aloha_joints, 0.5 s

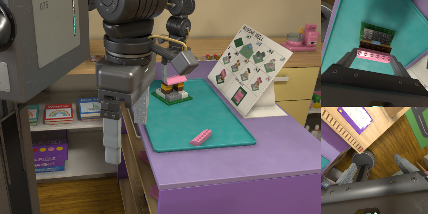R joints 145 45 -133 114 -75 33 149, 451 -368 1150, 0 0 -100, 0 -100 0, 110. L joints 80 88 -94 114 -77 -6 76, 326 553 882, 0 0 -100, 64 77 0, 94. Torso joints 750. Base. Camera 610 -820 1437, -21 87 -45, 96 26 5
[1.388, 1.528, -1.647, 1.994, -1.339, -0.113, 1.332, 0.86, 2.530, 0.782, -2.320, 1.996, -1.316, 0.573, 2.609, 1.00, 0.750, 0.000, 0.000, 0.000]

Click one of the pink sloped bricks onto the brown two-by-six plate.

[1.354, 1.519, -1.666, 1.972, -1.288, -0.128, 1.305, 0.77, 2.526, 0.774, -2.318, 1.992, -1.315, 0.576, 2.611, 1.00, 0.750, 0.000, 0.000, 0.000]
